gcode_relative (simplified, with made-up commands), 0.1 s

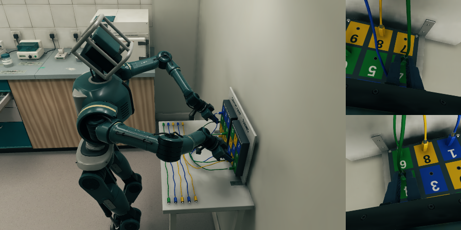R 620 -166 124, 70 0 -71, 0 100 0, 12. L 620 147 125, 70 1 -71, 0 100 1, 12. Base. Camera 272 -1084 1016, 6 82 -56, 100 -7 1

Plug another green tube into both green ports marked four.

T1 G91 G1 X3.2 Y0.0 Z-0.2 A0.0 B0.0 C0.0 S0.3
T2 G91 G1 X3.1 Y-0.1 Z0.0 A0.0 B0.0 C0.0 S0.0
